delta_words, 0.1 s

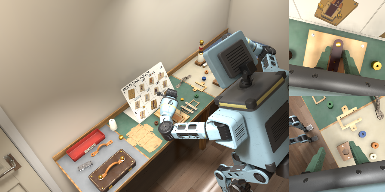R 438 1190 1552, -28 95 -17, -50 1 87, 60. L 5 1374 1307, -26 93 24, 71 1 70, 32. Base. Camera 2213, -7 68 73, 99 11 0

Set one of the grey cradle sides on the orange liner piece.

R right 0 L up 3 tipaway 0 open 6 B500500500
